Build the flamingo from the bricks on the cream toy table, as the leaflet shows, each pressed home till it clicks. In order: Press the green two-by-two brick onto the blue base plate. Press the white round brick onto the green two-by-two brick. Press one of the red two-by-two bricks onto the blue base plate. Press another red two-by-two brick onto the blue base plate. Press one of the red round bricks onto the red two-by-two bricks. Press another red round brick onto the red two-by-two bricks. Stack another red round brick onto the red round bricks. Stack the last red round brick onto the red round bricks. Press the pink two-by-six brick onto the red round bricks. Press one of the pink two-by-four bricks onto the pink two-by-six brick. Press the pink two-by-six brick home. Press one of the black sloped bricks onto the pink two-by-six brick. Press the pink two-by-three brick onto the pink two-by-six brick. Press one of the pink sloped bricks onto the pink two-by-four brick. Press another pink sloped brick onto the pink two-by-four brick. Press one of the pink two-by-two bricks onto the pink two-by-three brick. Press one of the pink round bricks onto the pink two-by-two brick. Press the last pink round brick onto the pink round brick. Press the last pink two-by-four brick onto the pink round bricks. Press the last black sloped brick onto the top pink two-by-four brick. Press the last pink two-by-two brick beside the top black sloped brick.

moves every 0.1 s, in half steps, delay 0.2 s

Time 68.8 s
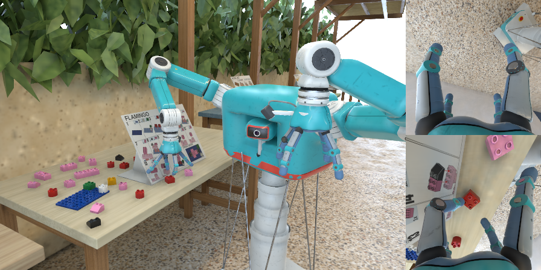C514 R472606537500600499551500414043t500472622i592500612m500527621r408500612e453509593 L559551403501600500442500581126t500573623i573500623m500427623r427500623e623529409

R500498502500498500500t500502501i504500496m500500501r496500496
R494508508504488502500t500501500i503500497m500498500r497500497
R491520513506478504500t500502500i502500498m500498500r498500498
R494528508504482504500t500502499m500496499
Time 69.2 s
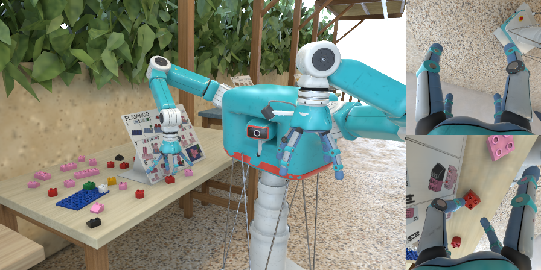C514 R471607537500600500552500415043t500472623i594500610m500528623r406500610e453509593 L559551403501600500442500581126t500573623i573500623m500427623r427500623e623529409

R500530504502494502500t500506498i501500499m500491497r499500499
R502524502t500501500i503500497m500499500r497500497
R500516502t500503500i501500499m500495499r499500499
R500508502t500501502i504500497m500499502r496500497
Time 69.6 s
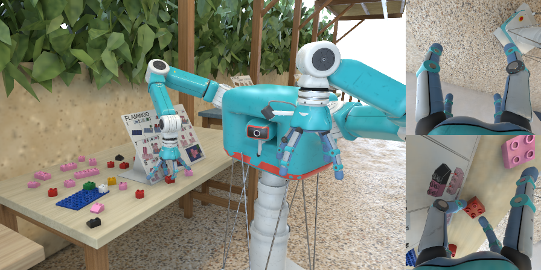C514 R470613539498600503561504420032t500476621i593500612m500522621r407500612e452513590 L559551403501600500442500581126t500573623i573500623m500427623r427500623e623529409

Rt500502501
R502498500t500499500m500503501
Rt500503498i501500499m500497498r499500499
Rt500508497i497500502m500489495r503500502
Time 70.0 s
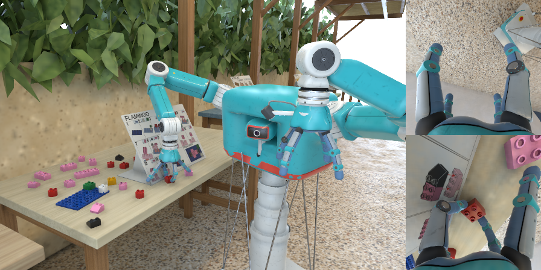C514 R470615539498600503560504420031t500477623i595500610m500521623r405500610e451514589 L559551403501600500442500581126t500573623i573500623m500427623r427500623e623529409

Rt500511496i495500504m500485494r505500504
R500494500i495500504r505500504
R500478500i495500504r505500504
R498460498i495500504r505500504
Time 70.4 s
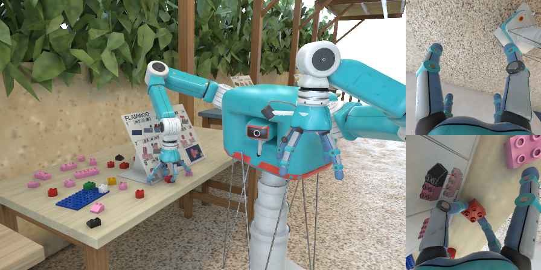C514 R470615539498600503560504420027t500479622i592500612m500520622r408500612e451514589 L559551403501600500442500581126t500573623i573500623m500427623r427500623e623529409

R488448493i494500504r506500504e511470513
R473442483i494500504r506500504e511470513
R463438476i494500504r506500504e511474509
R456436472i494500503r506500503
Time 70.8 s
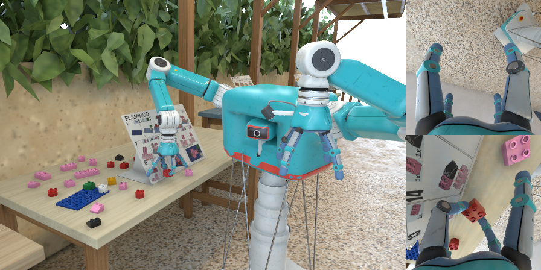C514 R468606538498600503560504420027t500479622i586500616m500520622r414500616e453510592 L559551403501600500442500581126t500573623i573500623m500427623r427500623e623529409

R452434471
R452434469
R454438470i496500502r504500502
R458444472
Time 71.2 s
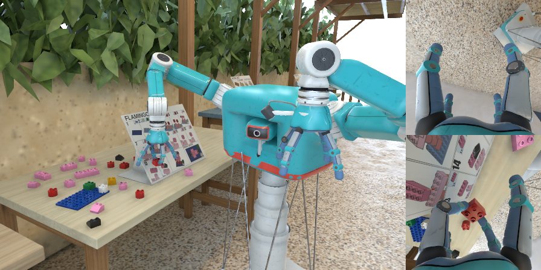C514 R458593531498600503560504420027t500479622i579500620m500520622r421500620e454505594 L559551403501600500442500581126t500573623i573500623m500427623r427500623e623529409

R465452478
R471460482e505490488
R483476489
hold
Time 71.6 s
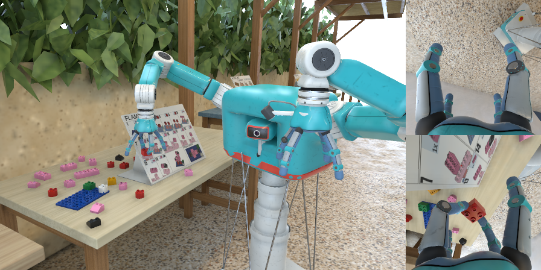C514 R449582525498600503560504420027t500479622i576500622m500520622r424500622e455504592 L559551403501600500442500581126t500573623i573500623m500427623r427500623e623529409

hold
hold
B504500500
B515500500
B530500500
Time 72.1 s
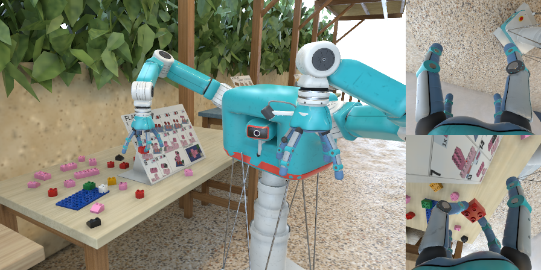C514 R448580524498600503560504420027t500479622i576500622m500520622r424500622e456502591 L559551403501600500442500581126t500573623i573500623m500427623r427500623e623529409

B543500500
B549500500
B548500500
B541500500
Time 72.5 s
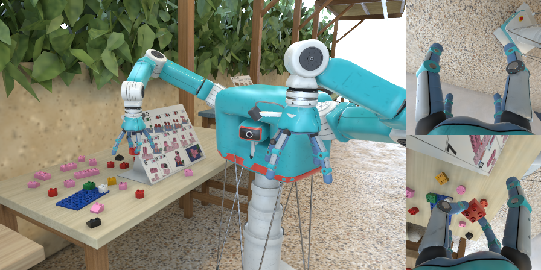C514 R438580517497600503560504420027t500479622i576500622m500520622r424500622e446502584 L549551395501600500442500581126t500573623i573500623m500427623r427500623e613529401

B530500500
hold
hold
hold
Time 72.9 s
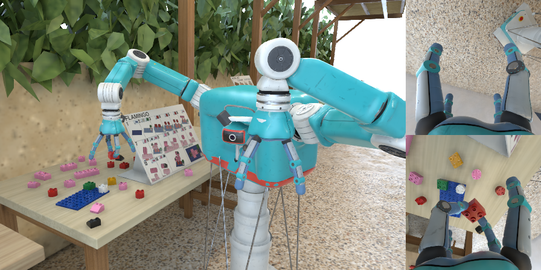C514 R423580507498600503560504420027t500479622i576500622m500520622r424500622e432502574 L534551385501600501442500581126t500573623i573500623m500427623r427500623e599529391

hold
hold
hold
hold
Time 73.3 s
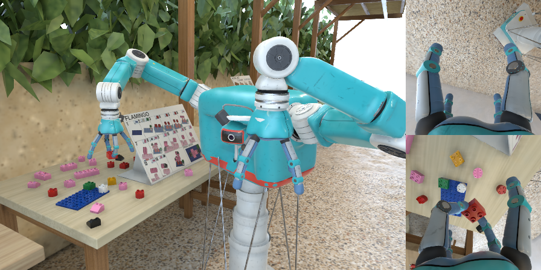C514 R423580506498600503560504420027t500479622i576500622m500520622r424500622e431502573 L534551385501600500442500581126t500573623i573500623m500427623r427500623e598529391

R486512493500514500500 B500500500
R467528482500530500500
R455538474500540500500
R446544469500548500500
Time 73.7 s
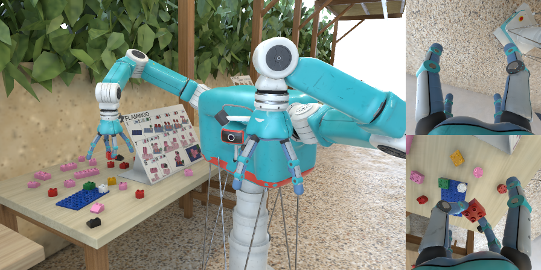C514 R421581506498600503557504418027t500479622i576500622m500520622r424500622e431503572 L534551385501600500442500581126t500573623i573500623m500427623r427500623e598529391

R440552465500556500500e493544444
R436558463498560500500e497548438
R440558465498558502500e497558442
R444558471500554502500e501562446
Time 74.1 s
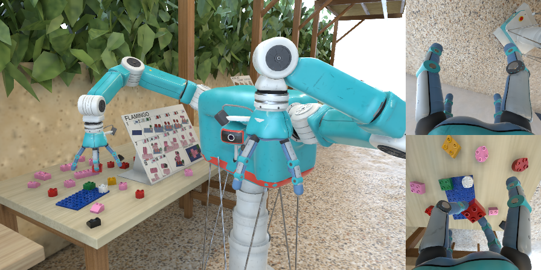C514 R410592499500600504524504403027t500479622i576500622m500520622r424500622e429512562 L534551385501600500442500581126t500573623i573500623m500427623r427500623e598529391

R457552476498548502500
R471544484498538502500
R485526491500522500500
hold
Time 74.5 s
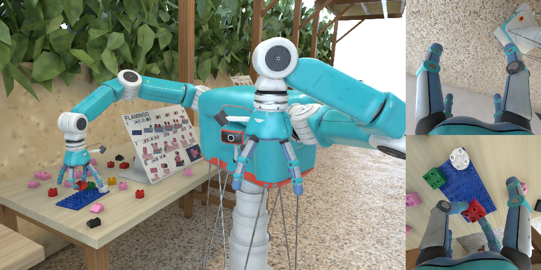C514 R398605492501600504483504402027t500479622i576500622m500520622r424500622e429524550 L534551385501600500442500581126t500573623i573500623m500427623r427500623e598530391

R500496500498500502500
hold
hold
R498504504500502498500t500511495i501500499m500484492r499500499
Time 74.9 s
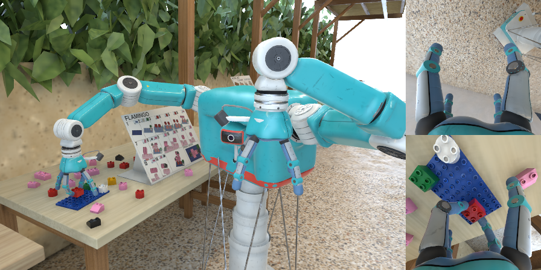C514 R396609490501600503473503404027t500479622i576500622m500520622r424500622e429528547 L534551385501600500442500581126t500573623i573500623m500427623r427500623e598529391

R496512506500504496500t500519490i502500499m500473484r498500499
R498516506t500523486i501500499m500467478r499500499
R500512502t500523486
R502510500t500524486i499500500m500468478r501500500
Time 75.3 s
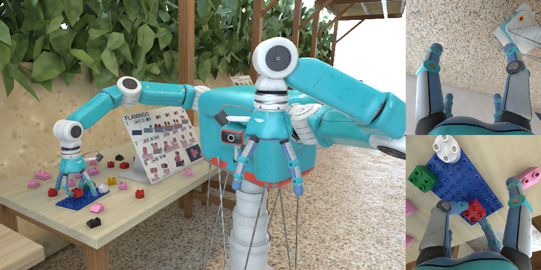C514 R395610491502600503472504404026t500480622i576500621m500519622r424500621e429530548 L534551385501600500442500581126t500573623i573500623m500427623r427500623e598530391

R502508500i499500501r501500501
hold
hold
R502498500500502500500
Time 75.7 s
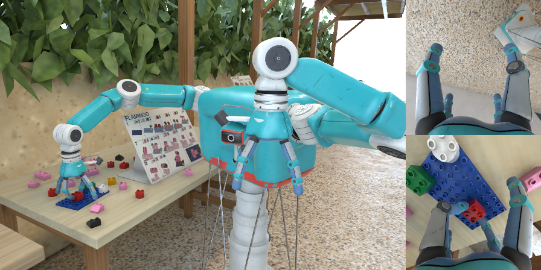C514 R395613491503600503472504404025t500480622i576500621m500519622r424500621e429532547 L534551385501600500442500581126t500573623i573500623m500427623r427500623e598530391

R504498500500504500500
hold
R502498500
hold
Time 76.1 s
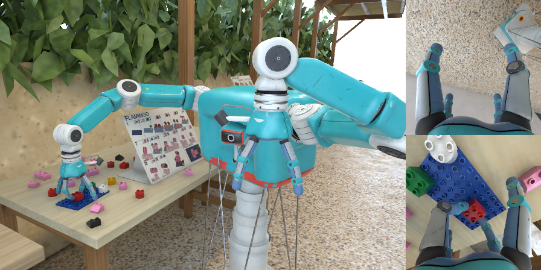C514 R396613491503600503470504405025t500480622i576500622m500519622r424500622e429532547 L534551385501600500442500581126t500573623i573500623m500427623r427500623e598530391

hold
R500502500
R502506500
R502510502
